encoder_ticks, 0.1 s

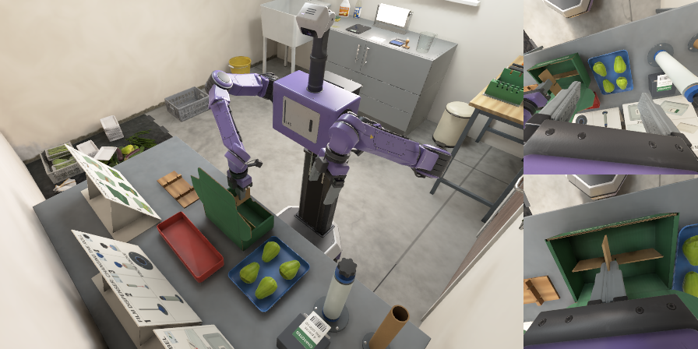R joints 114 8 60 87 -40 -80 90, 485 21 141, 0 0 -100, -1 100 0, 2. L joints 151 79 63 115 -23 -128 59, 413 338 373, 20 -9 -97, 42 91 0, 94. Torso joints 785. Base. Camera 986 694 1066, -48 -53 -70, -73 68 -1
3346,2134,2732,3038,1597,1140,3068,2,3764,2944,2763,3358,1789,595,2715,94,785,0,0,2048

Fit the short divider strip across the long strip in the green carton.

3327,2127,2720,3030,1578,1162,3060,3,3763,2944,2763,3357,1789,595,2715,94,785,0,0,2048
